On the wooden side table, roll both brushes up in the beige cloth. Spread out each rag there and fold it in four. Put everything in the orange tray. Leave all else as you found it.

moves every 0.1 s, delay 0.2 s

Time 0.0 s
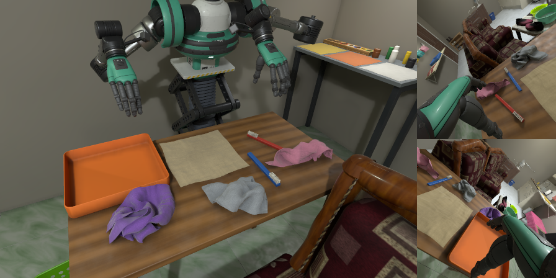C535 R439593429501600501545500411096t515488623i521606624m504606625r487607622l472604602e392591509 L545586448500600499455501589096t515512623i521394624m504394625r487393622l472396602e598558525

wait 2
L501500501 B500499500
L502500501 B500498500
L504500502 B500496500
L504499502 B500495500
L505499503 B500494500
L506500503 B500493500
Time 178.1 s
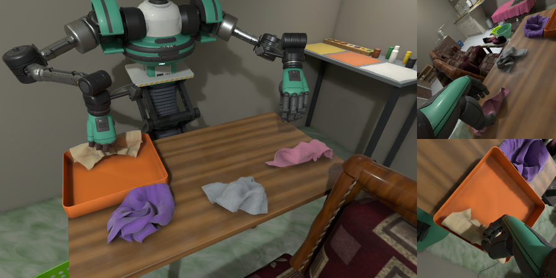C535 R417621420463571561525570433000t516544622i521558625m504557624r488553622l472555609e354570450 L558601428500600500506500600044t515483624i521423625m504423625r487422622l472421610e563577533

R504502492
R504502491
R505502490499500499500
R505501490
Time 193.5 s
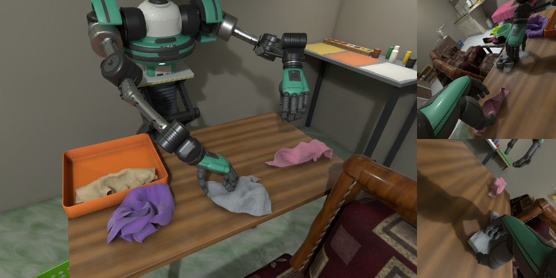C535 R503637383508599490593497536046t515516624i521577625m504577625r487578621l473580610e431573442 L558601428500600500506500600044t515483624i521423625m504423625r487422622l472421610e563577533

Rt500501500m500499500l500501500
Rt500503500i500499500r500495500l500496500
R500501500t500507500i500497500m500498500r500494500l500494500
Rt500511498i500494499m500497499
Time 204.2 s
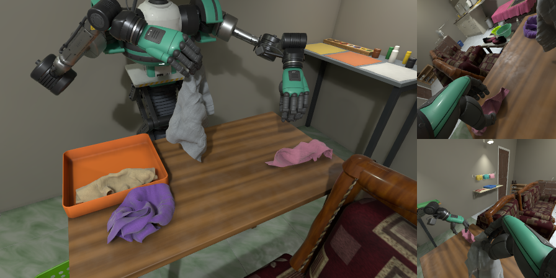C535 R488554411556571543573483434000t516544622i521559624m504558624r487555622l472557609e380573437 L558601428500600500506500600044t515483624i521423625m504423625r487422622l472421610e563577533

hold
hold
hold
hold
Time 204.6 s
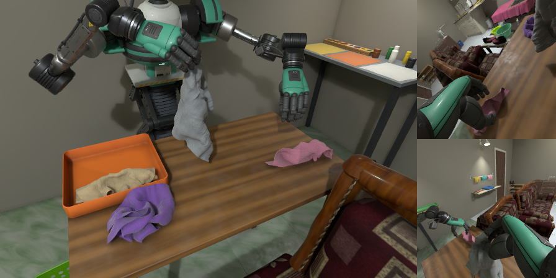C535 R487552412558570543572483432000t516544622i521559624m504558624r487555622l472557609e380573437 L558601428500600500506500600044t515483624i521423625m504423625r487422622l472421610e563577533

hold
hold
hold
hold
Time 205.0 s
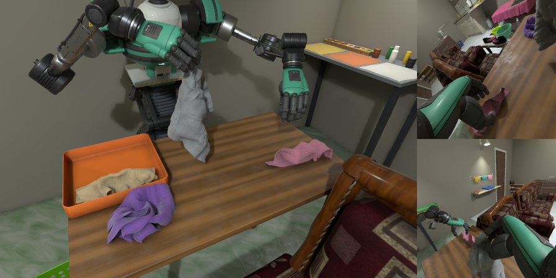C535 R487552412557570543572483432000t516544622i521559624m504558624r487555622l472557609e380573437 L558601428500600500506500600044t515483624i521423625m504423625r487422622l472421610e563577533

hold
hold
hold
hold
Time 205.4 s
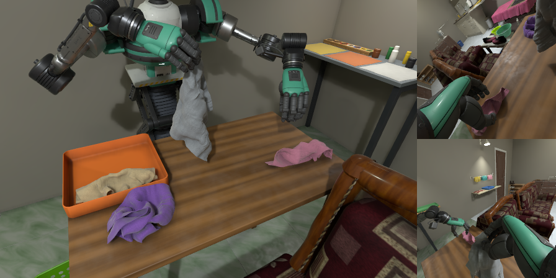C535 R487552412557570543572483432000t516544622i521559624m504558624r487555622l472557609e380573437 L558601428500600500506500600044t515483624i521423625m504423625r487422622l472421610e563577533

hold
hold
hold
hold
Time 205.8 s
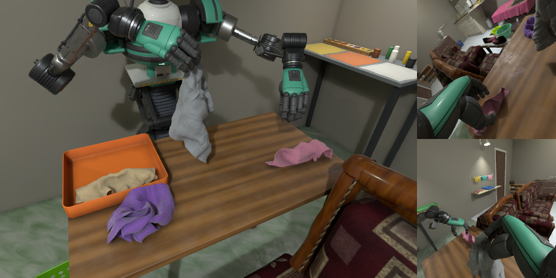C535 R487552412557570543572483432000t516544622i521559624m504558624r487555622l472557609e380573437 L558601428500600500506500600044t515483624i521423625m504423625r487422622l472421610e563577533

hold
hold
hold
hold
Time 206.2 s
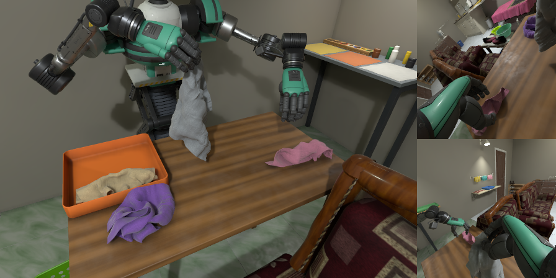C535 R487552412557570543572483432000t516544622i521559624m504558624r487555622l472557609e380573437 L558601428500600500506500600044t515483624i521423625m504423625r487422622l472421610e563577533

hold
hold
hold
hold
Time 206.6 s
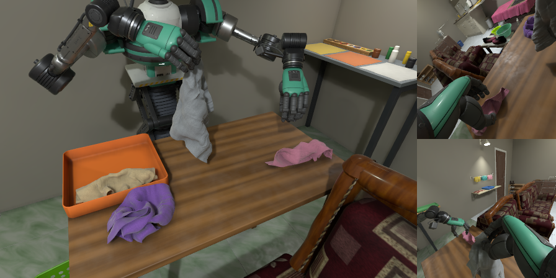C535 R487552412557570543572483432000t516544622i521559624m504558624r487555622l472557609e380573437 L558601428500600500506500600044t515483624i521423625m504423625r487422622l472421610e563577533

hold
hold
hold
hold
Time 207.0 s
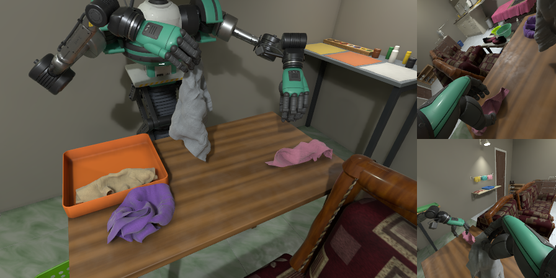C535 R487552412557570543572483432000t516544622i521559624m504558624r487555622l472557609e380573437 L558601428500600500506500600044t515483624i521423625m504423625r487422622l472421610e563577533

hold
hold
hold
hold
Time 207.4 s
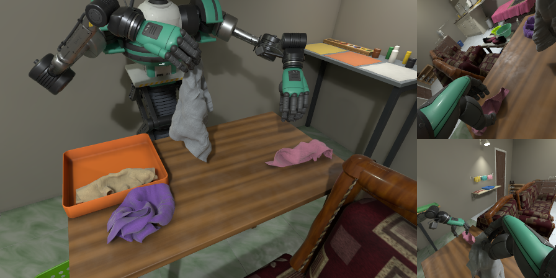C535 R487552412557570543572483432000t516544622i521559624m504558624r487555622l472557609e380573437 L558601428500600500506500600044t515483624i521423625m504423625r487422622l472421610e563577533

hold
hold
hold
hold
